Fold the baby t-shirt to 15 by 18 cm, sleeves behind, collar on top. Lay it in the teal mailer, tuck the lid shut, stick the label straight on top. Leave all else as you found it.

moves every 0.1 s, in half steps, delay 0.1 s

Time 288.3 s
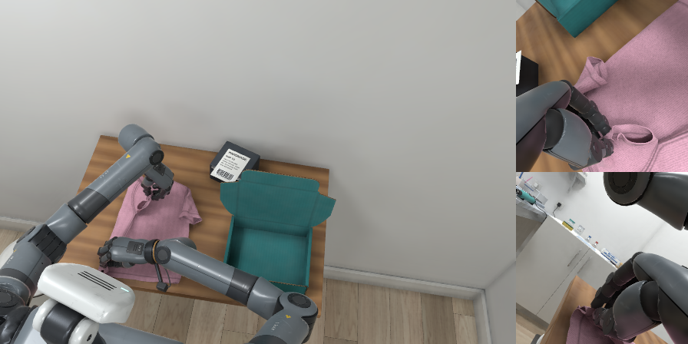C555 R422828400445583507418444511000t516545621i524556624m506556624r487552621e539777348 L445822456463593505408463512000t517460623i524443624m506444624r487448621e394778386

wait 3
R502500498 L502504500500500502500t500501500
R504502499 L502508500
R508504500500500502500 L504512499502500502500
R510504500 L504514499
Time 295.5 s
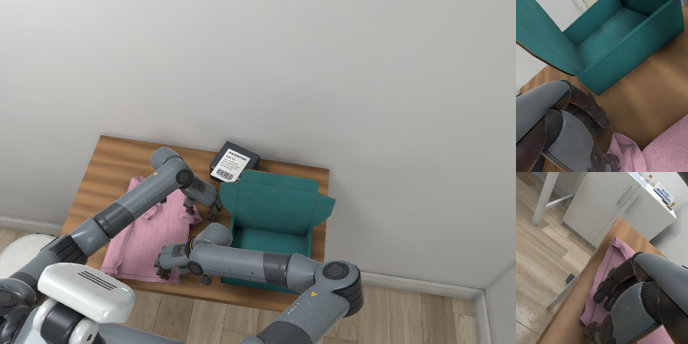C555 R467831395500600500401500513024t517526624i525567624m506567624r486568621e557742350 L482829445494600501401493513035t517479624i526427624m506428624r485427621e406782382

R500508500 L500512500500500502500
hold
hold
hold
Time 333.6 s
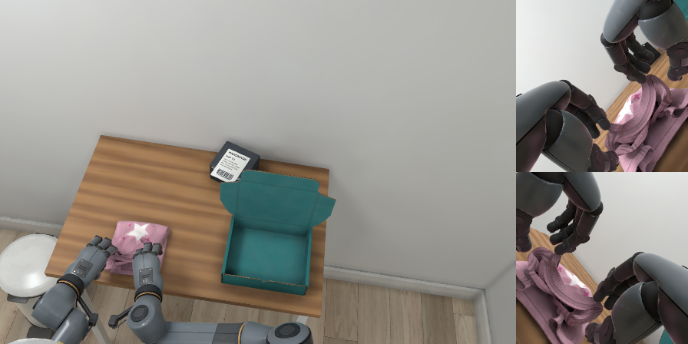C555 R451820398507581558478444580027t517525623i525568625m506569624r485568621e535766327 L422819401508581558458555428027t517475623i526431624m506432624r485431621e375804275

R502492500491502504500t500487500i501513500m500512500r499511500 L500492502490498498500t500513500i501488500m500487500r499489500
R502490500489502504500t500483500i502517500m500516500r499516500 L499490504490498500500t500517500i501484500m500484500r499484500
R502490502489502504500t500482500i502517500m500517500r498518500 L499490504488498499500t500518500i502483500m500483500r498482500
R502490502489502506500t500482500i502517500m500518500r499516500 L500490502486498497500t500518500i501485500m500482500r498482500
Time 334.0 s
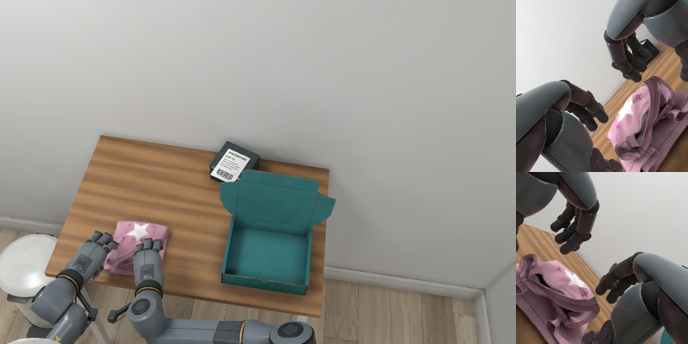C555 R451818398506585552481450584055t517511624i527583625m506583624r484582621e537765327 L422817402507585552460550423056t517489624i527417624m506417624r484417621e371805279

R502490502487502505500t500485500i501514501m500518500r498517500 L500490502486498499500t500517499i502483500m500482500r498482500
R502492502485502505500t500486499i501515499m500515500r499513500 L499492504486498499500t500515498i501487500m500485500r499485500
R502492502483502504500t500490498m500510500 L499492506484498501500m500490500
R503494505481502504500r499506500 L501494506481498502500i500496499
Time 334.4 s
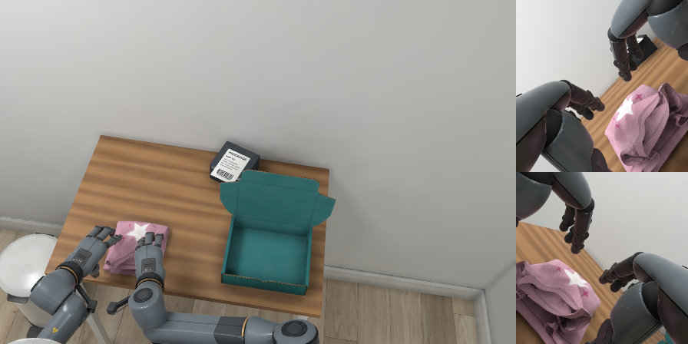C555 R451816398503591541484460590096t517490623i529605624m506605625r482603621e538762327 L422815402508591541462540417096t517511622i529396624m506394625r482394621e370806286

R503494507481500502500e502476511 L500494508479500502500
R503496507481500502500 L500494508480500500500
R502496509483502504500 L500496510482498500500
R502496511483500502500 L500498510483498502500
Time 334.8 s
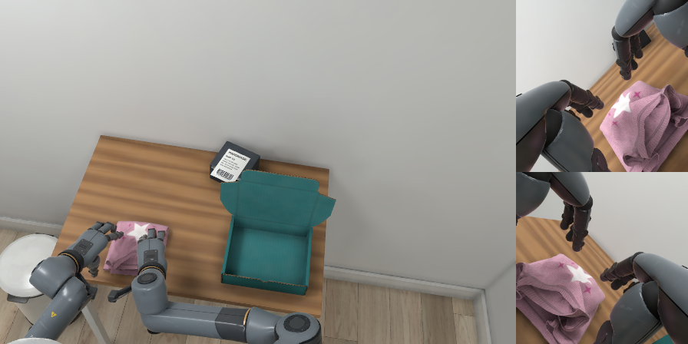C555 R452815399500596527486473595096t517488622i529606624m506607625r482607621e538758329 L422814404507596527462527412096t517513622i529394623m506393625r482393621e370806296

R502496509485500503500 L500498510483500502500
R502496509485502503500 L500496510485500501500
R501498506487500501500 L500496510487500501500
R499498506491500502500 L500498508490500500500
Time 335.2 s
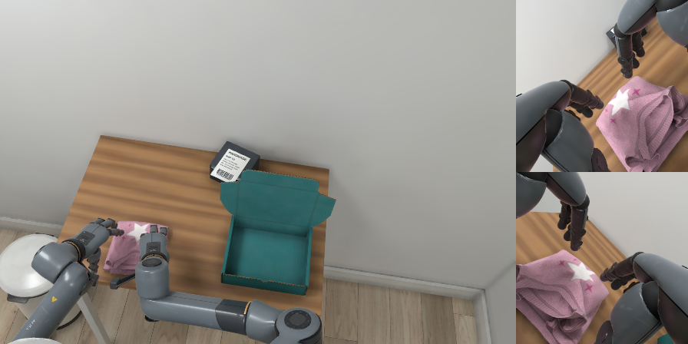C555 R452815401499599517487483598096t517488622i529606624m506607625r482607621e538756330 L422814405506598517462517409096t517513622i529394623m506393625r482393621e371806302

hold
R502498500498500500500
hold
hold
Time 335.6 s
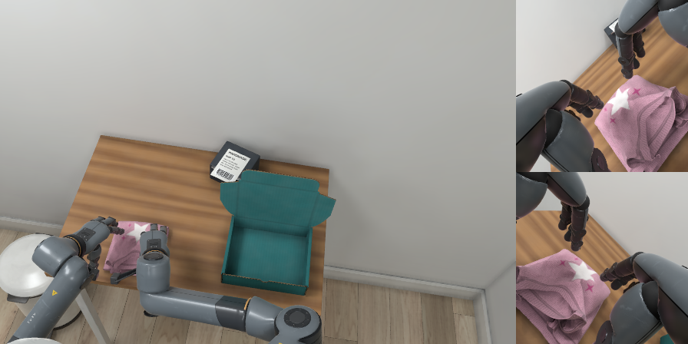C555 R452815401498599514487486598096t517488622i529606624m506607625r482607621e538755331 L422814406506599513462514409096t517513622i529394623m506393625r482393621e371806306

hold
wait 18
R499504496502500500500 L499502496
R500506492504500501500 L498506489502500500500
R500508490504500501500 L499508485504500499500
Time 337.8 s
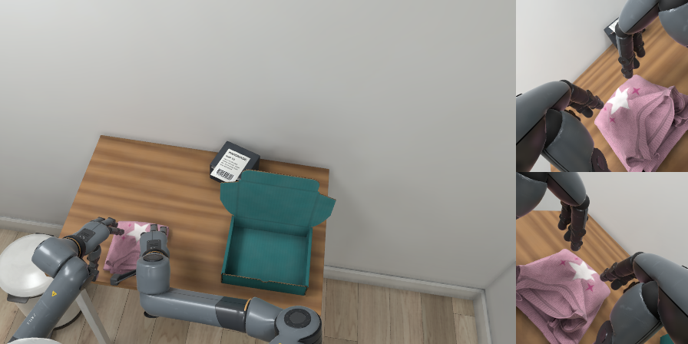C555 R452815401498599515487485598096t517488622i529606624m506607625r482607621e538755331 L422814406506599513462515409096t517513622i529394623m506393625r482393621e371806305

R498508489504500501500 L499508485505500497500
R499508487506500501500 L499510485505500497500
R499510487506500501500e503508495 L499512485507500497500
R499514487506500501500e503508495 L499514484507498497500
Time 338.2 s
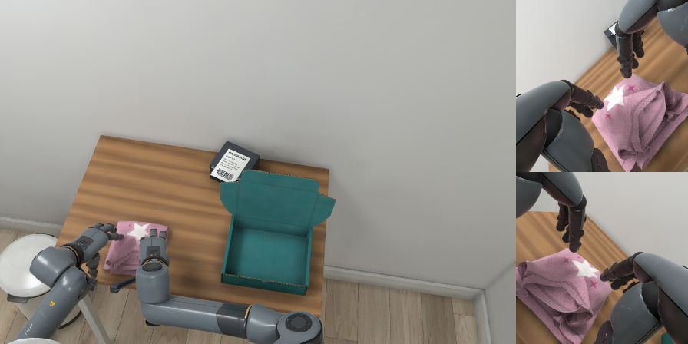C555 R452817398497598519487481597096t517488622i529606624m506607625r482607621e539758329 L421817402508598518462520409096t517513622i529394623m506393625r482393621e370807298

R499514487508500502500 L499516484507498497500
R499516487508500502500 L499516485507500497500
R501518488506500499500 L499516487507502497500
R498518489506500499500 L499518487507500497500
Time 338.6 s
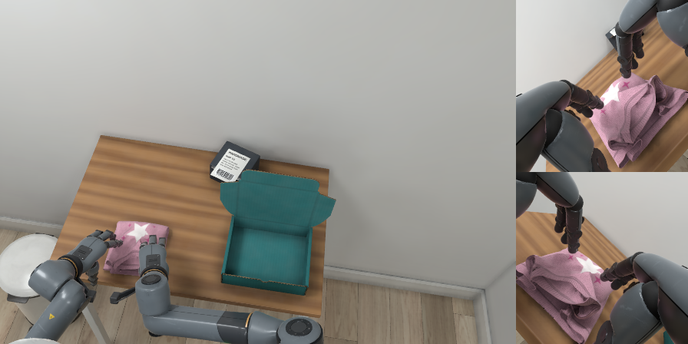C555 R452821395497597524487475596096t517488622i529606624m506607625r482607621e539761327 L421820399510597523463525411096t517513622i529394623m506393625r482393621e369806290

R498518489508500502500 L498520489507500497500
R500520490508500502500 L500520492507500497500
R500520492508500502500 L500520492507500497500
R498522491508500502500 L499522494507500497500
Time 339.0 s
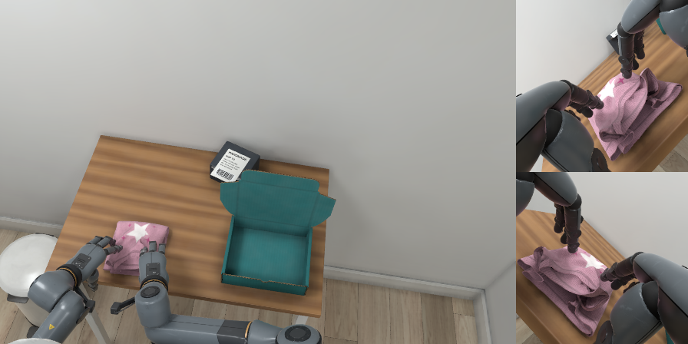C555 R451825394496595530487470594096t517488622i529606624m506607625r482607621e539766325 L421824397512595528464530412096t517513622i529394623m506393625r482393621e369805283

R498522491506500501500 L499520496507500497500
R499522494506500501500 L499522496507500497500
R499522496508500502500e495512495 L499522494507500497500
R499522494506500499500 L501520496505500497500
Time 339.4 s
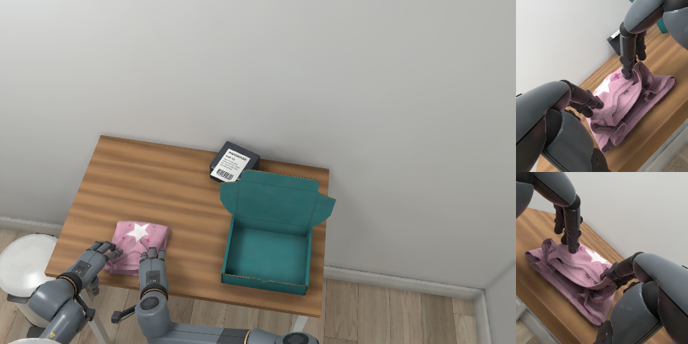C555 R451830392495594535488465593096t517488622i529606624m506607625r482607621e538769323 L421829396513593533464536414096t517513622i529394623m506393625r482393621e370804279

R499520494506500501500 L500520498504500499500
R501520496506500501500 L498520498504500499500
R501520496504500501500 L498518498505500497500
R498518498504500501500 L500516500504500499500
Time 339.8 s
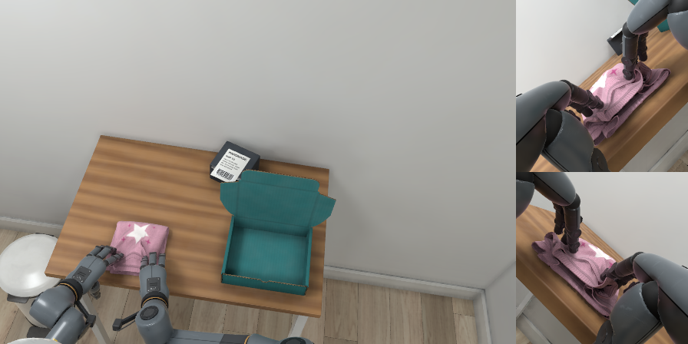C555 R451834392495592539488461591096t517488622i529606623m506607625r482607621e538772321 L421833396515592536465538415096t517513622i529394623m506393625r482393621e371804277

R498516498 L500514500504500499500
R500508498502500500500
R500502500 Lm500501500
L500502500
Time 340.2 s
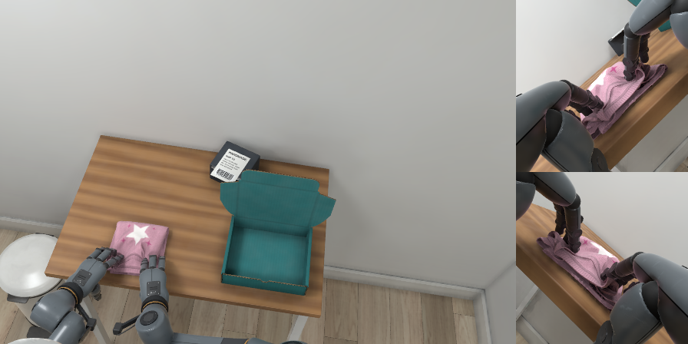C555 R451836391494591541488459590096t517487622i529607623m506607625r482607621e537774320 L421835396516591538465541416096t517513622i529394623m506392624r482393621e372804275

hold
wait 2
R502502500 Lm500502500
R502504500 L500502500
R500504498502500500500 L498504498502500500500m500502501e497498497
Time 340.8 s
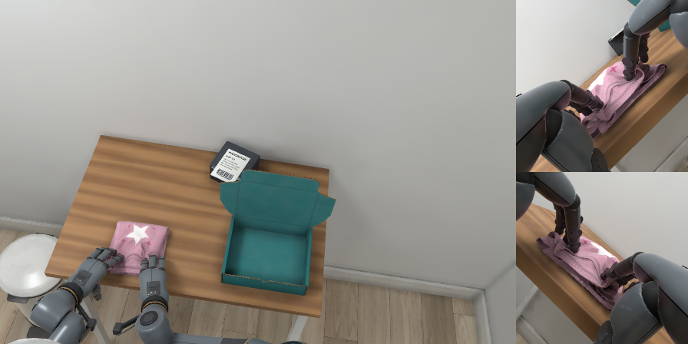C555 R451836391494591541488459590096t517487622i529607623m506607625r482607621e537774320 L421835396516591538465541416096t517513622i529394623m506393624r482393621e372804275

R498504498i500499500 L498504498502500498500e491496496
R499504496504500501500 L501504496502500498500e488496497
R499504496504500499500 L501504496504500499500e491496496
R499504494504500499500i500499501 L499504494504500499500e498496491
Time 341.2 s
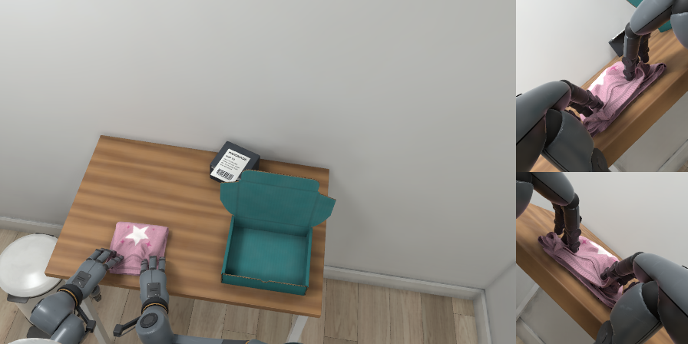C555 R451837391494590543488457589096t517487622i529606623m506607625r482607621e537775319 L421836395516590540465543417096t517513622i529393623m506393625r482393621e370803274

R499502494504500501500 L499504494504500499500e503496486
R500504492506500501500 L500502492505500497500e505496485
R498504491506500501500i500498501 L498502491505500497500m500500499e506496483
R498504491506500501500 L498504491507500497500i500501500e508496483
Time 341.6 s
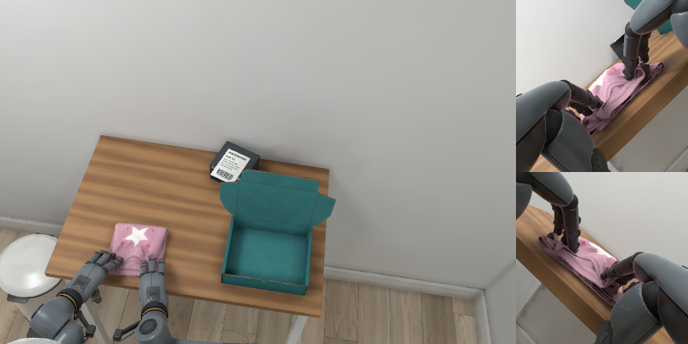C555 R451838389494589546488454588096t517487622i529607623m506607625r482607621e537776318 L421837394517589543466546418096t517513622i529393623m506393625r482393621e370802272

R498504489506500501500 L498504489507500497500e508496481
R499504487508500502500 L500504490507500497500e508496481
R498504489508500502500 L500504490507500497500
R498504489506500499500 L499504487507500497500
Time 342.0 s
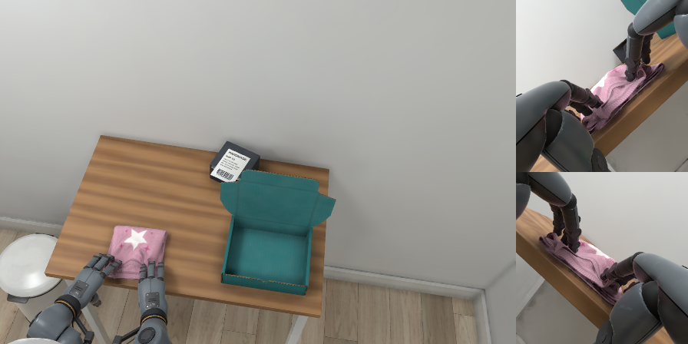C555 R450838387493585551489448585096t517487622i529606623m506607625r482607621e537779316 L421837392520586548467552421096t517513622i529394623m506393624r482393621e373801267

R498504489506500499500 L498504489507500497500
R498506489508500502500 L498506489507500497500
R498506489506498501500 L498504489505500497500
R498504489506500501500 L498504489505500497500
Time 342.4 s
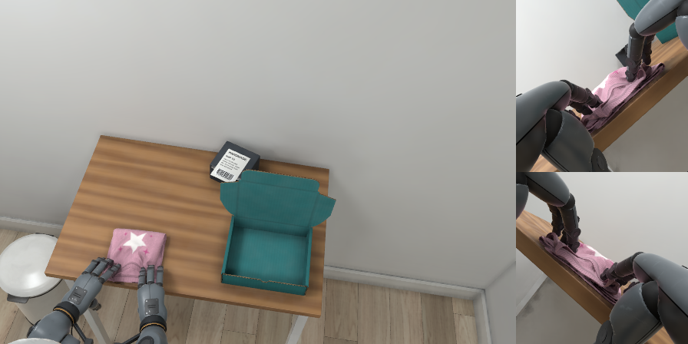C555 R450839385493583556489444582096t517487622i529606624m506607625r482607621e536780315 L421838390521583552468556424096t517513622i529394623m506393624r482393621e374800264

R500502492504500501500 L499502494504500499500
R499502496502500500500
L500502498m500500501
hold
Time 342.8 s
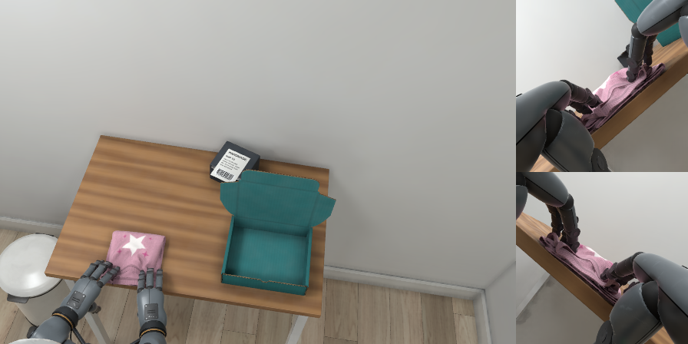C555 R449840384492581558489441580096t517487622i529606624m506607625r482607621e536781314 L420838388522581554469558425096t517513622i529394623m506393624r482393621e376799261

hold
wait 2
Ri500499500
hold
hold
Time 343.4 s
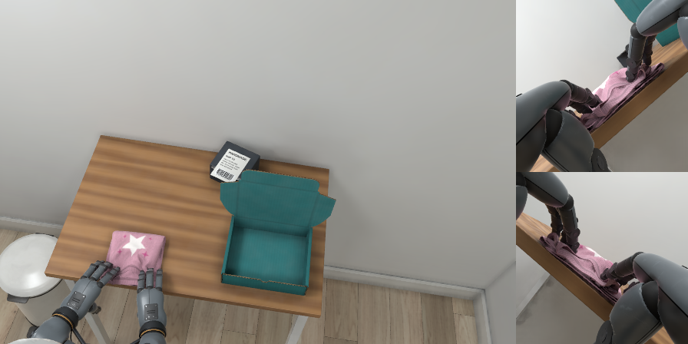C555 R449840384492581558489441580096t517487622i529606624m506607625r482607621e536781314 L420839388522581554469558425096t517513622i529394623m506393625r482393621e376799261

Li500501500
Ri500502499 Li500503500
Ri500503499 Li500504501m500501499
Li499506502
Ri500503499 Li499506502
Ri500502499 Li499507502
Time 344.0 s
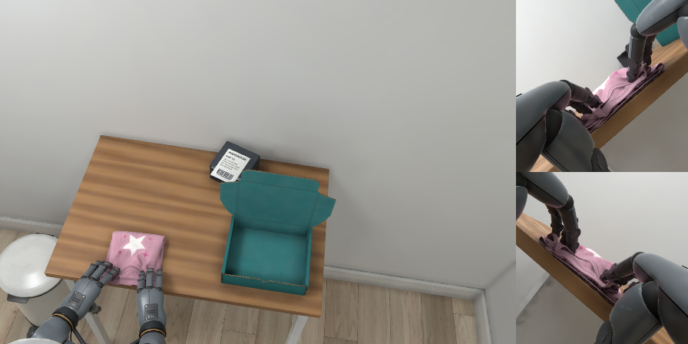C555 R449839384492581558489441580096t517487622i529605624m506607625r482607621e536781314 L420839388522581554469558425096t517513622i529396623m506393624r482393621e376799261

Ri500502499 Li499507502m500500501
L500500500500500500500i499508502
Li499508502
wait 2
L498504500i499507501
Ri500503499
hold
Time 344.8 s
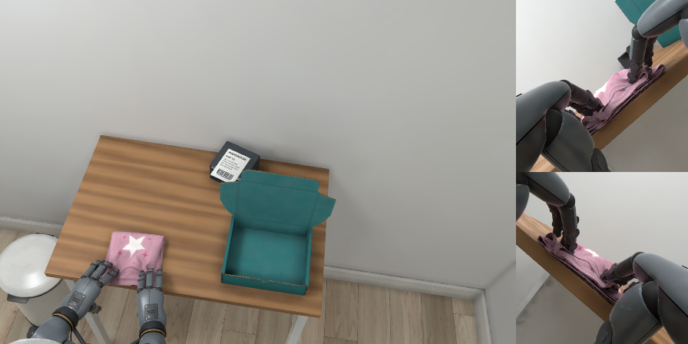C555 R449839384492581558489441580096t517487622i529605624m506607625r482607621e536781314 L421838388522581555469559425096t517513622i528402625m506393625r482393621e376799261

Li499508502
hold
hold
R500502498502500500500 L498506498500500500500i499507501
R499502496504500501500i500499500 L499508496502500498500i499506501
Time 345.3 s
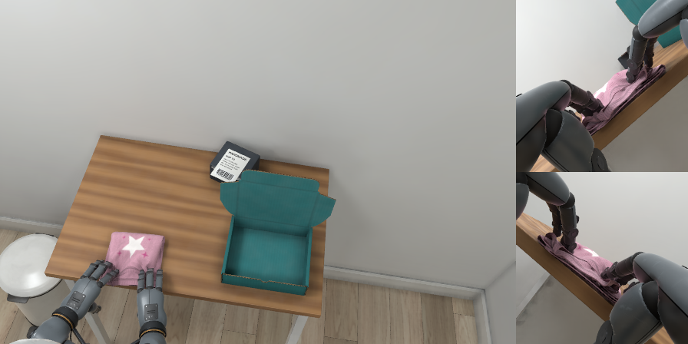C555 R449839384492581558489441580096t517487622i529608623m506607625r482607621e536781314 L420838388523580555469559426096t517513622i528403626m506393625r482393621e376799261

R499504496506500501500e497500503 L499508494504500499500
R497504493506500499500 L498508491504500499500i499505501
R497504493506500499500 L498508491504500499500
R500504492506500501500i500499501 L500508492505500497500
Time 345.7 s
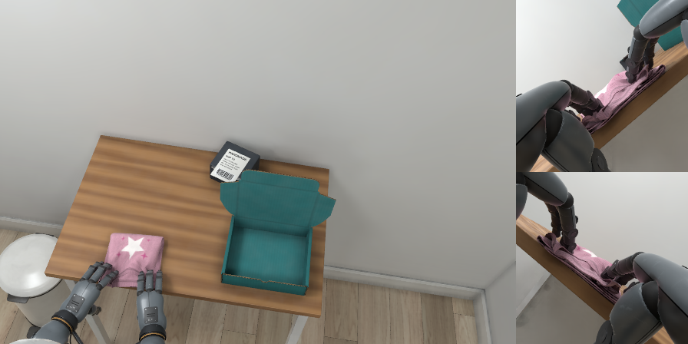C555 R449840383492578562490438578096t517487622i529607623m506607624r482607621e535782314 L420838387524578558470562428096t517513622i528402626m506393625r482393621e377798260

R500504492508500502500i500498501 L500508490507500497500
R498506491508500502500 L500510490507500497500
R498506491508500502500 L498510489507500497500
R498506491508500502500i500498500 L498508489507500497500i500505501
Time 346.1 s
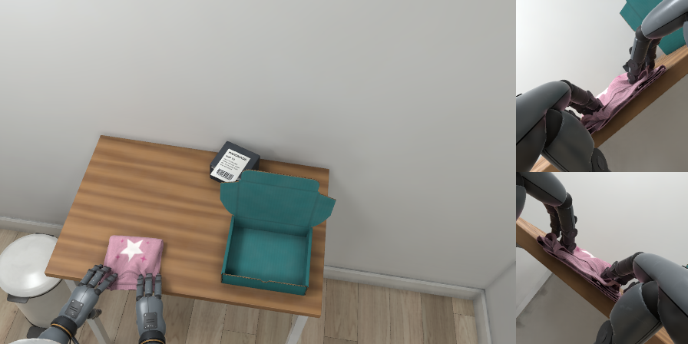C555 R449841381491574566490433574096t517487622i529607623m506607624r482607621e534784313 L420839385526574563472568432096t517513622i528402626m506393625r482393621e380797257

R498504491508500500500 L500508492507500497500
R500504492508500500500 L500510492507500497500
R500506492508500502500 L500510492507500497500
R497504493508500502500i500497501 L500508492507500497500
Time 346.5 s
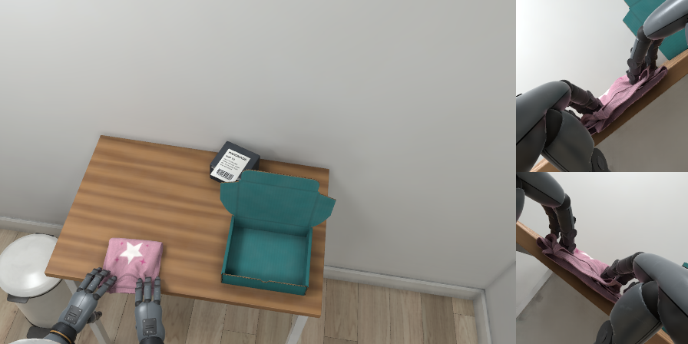C555 R449842379491570571491429570096t517487622i529606623m506607624r482607621e533785312 L420840384527569566473572436096t517513622i528401625m506393625r482393621e381797256

R497504493508500502500i499495502 L498508491504500499500
R499504494506500501500i499493502 L497508493504500499500
R499504494504500499500 L499506494504500499500
R499504496504500499500i499494502 L501506496502500498500
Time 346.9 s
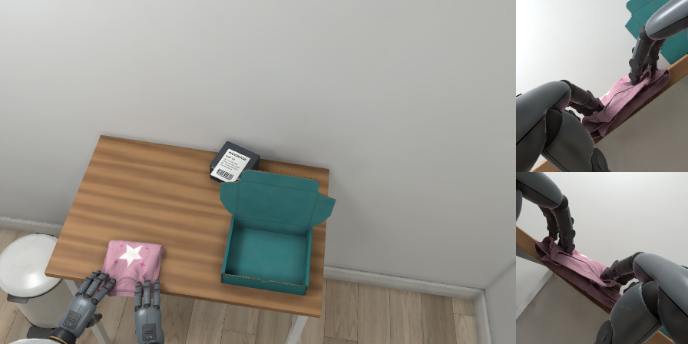C555 R448842377490565575492424565096t517487622i529603624m506607625r482607621e532787311 L420841382529565570475576440096t517513622i528401625m506393625r482393621e383796255

Ri499493502 L500506498
Ri499492502 Li500504501
hold
Ri499493502
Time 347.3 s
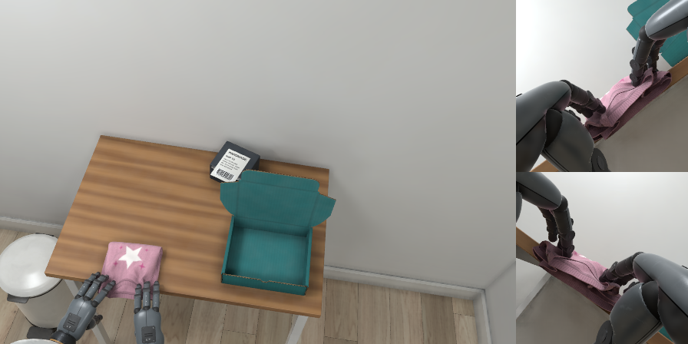C555 R448842377490564576491423563096t517488622i529601625m506607625r482607621e531787311 L420841382529564571476577441096t517513622i528402626m506393625r482393621e383796255

hold
Ri499493501 Lm500499500
Ri499493501 Li500503501
Li500503500
hold
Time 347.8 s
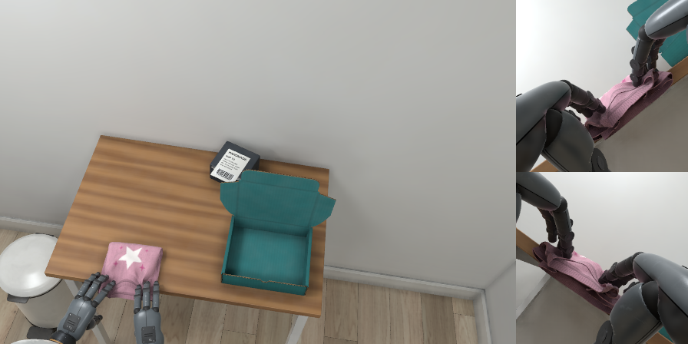C555 R448842377490564576491423563096t517488622i528598625m506607625r482607621e531787311 L420841381529564571476577441096t517513622i528401626m506392625r482393621e383796255

Li500502500
Ri499493502 Li500503501
Li500504501m500501500
hold
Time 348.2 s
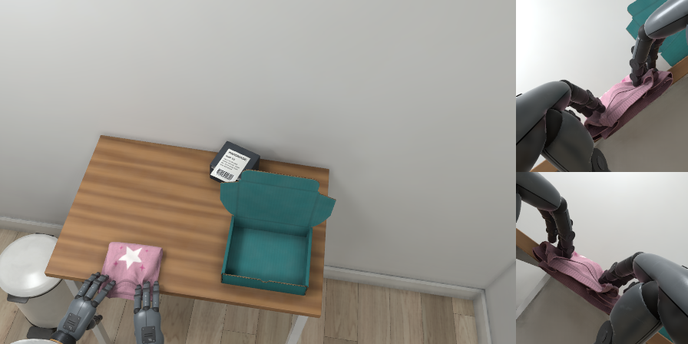C555 R448842377490564577491423563096t517488622i528598626m506607625r482607621e531787311 L420841381529564571476577441096t517513622i528401625m506392625r482393621e383796255

Ri499494501
hold
Ri500496500
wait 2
Ri499494501 Li500504501
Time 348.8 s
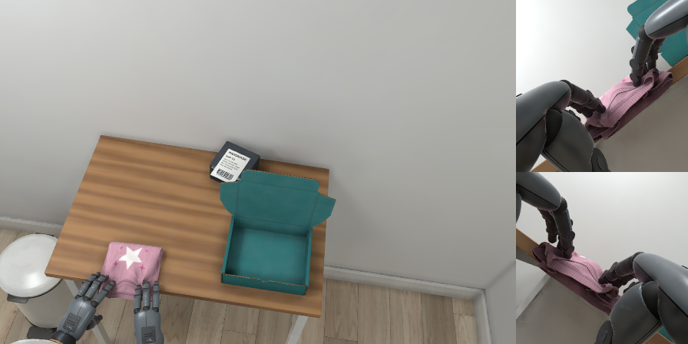C555 R448842377490564576491423563096t517488622i528599625m506607625r482607621e531787311 L420841381529564571476577441096t517513622i528402625m506393625r482393621e383796255

Ri499495501
Ri499494501 Li500505501
Ri499494502
Ri499493502
Ri499492502
hold
Ri499493501
Ri499494501
hold
Ri499495501
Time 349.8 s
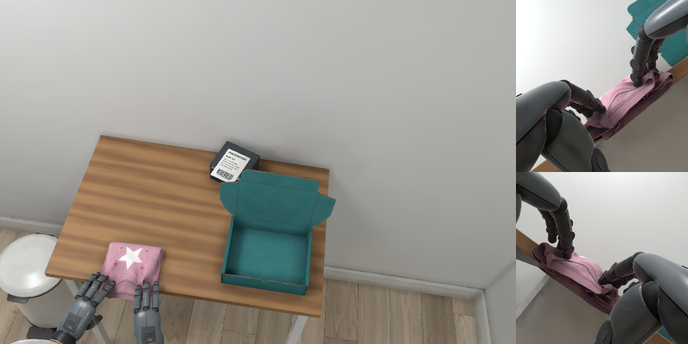C555 R448842377490564576491423563096t517488622i528599626m506607625r482607621e531787311 L420841381529564571476577441096t517513622i528403626m506393625r482393621e383796255

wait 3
Ri500495501 Li499505501
hold
Lm500499500
Ri500496501
hold
hold
Lm500501500
hold
hold
Ri500496501
hold
hold
Ri500497500
hold
R501504504498500500500 L500502502
R501500504500500500500i500496501 L500500502500500500500
R501496504502500500500 L500496502502500500500i499505501
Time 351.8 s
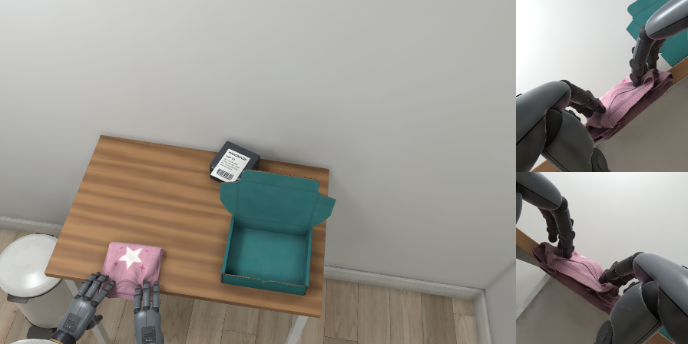C555 R448842377490564576491423563096t517488622i528599625m506607625r482607621e531787311 L420841382530564571476577441096t517513622i528403626m506393625r482393621e383796255

R501492504502500500500i500496501 L499492504504500499500
R501490504504500501500i500495501 L501490504
R501488506506500501500 L503488507504500499500
R500488508506500501500 L503488507507500497500
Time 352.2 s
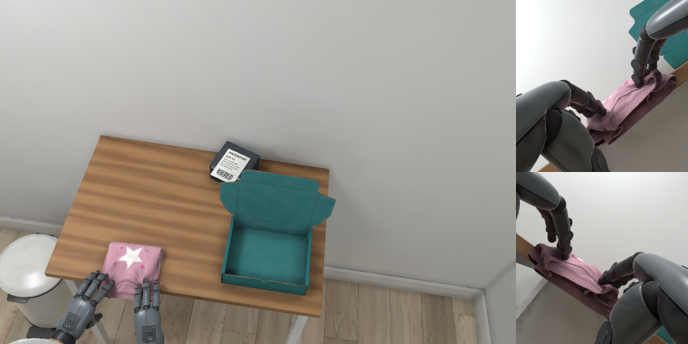C555 R448840378489561578492421561096t517488622i528595626m506607625r482607621e532787311 L420839382530562573476579443096t517513622i528407626m506393625r482393621e383796255

R500488510506500501500i500502500 L500490508507500497500i501492499
R500490510506500499500i501509499 L502490511507500497500i501488498
R502492511506500499500i501510498 L502492511505500497500i501489497
R502494509506500501500i501509498 L502494509505500497500i501494498
